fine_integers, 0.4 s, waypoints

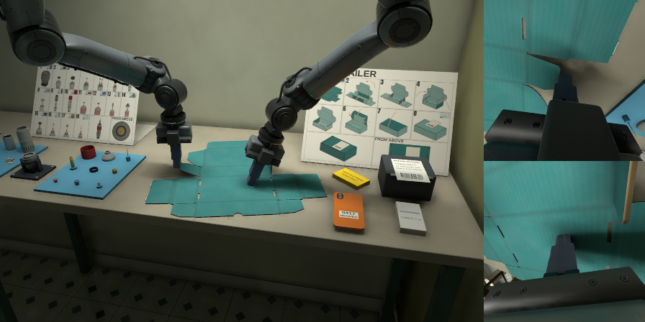R 267 -153 15, 1 37 -93, -3 -93 -37, 0. L 349 58 38, 0 2 -100, 3 100 2, 0. Base. Camera -628 -66 543, 89 -6 -46, -8 -100 -2
26666,-15279,1506,-27571,375,-4,0,34949,5766,3846,-396,-31374,-338,0,0,0,0

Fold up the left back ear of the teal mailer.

26737,-15149,702,-27599,355,-25,0,34835,1451,6892,-411,-31382,-49,8,-2,-5,-1
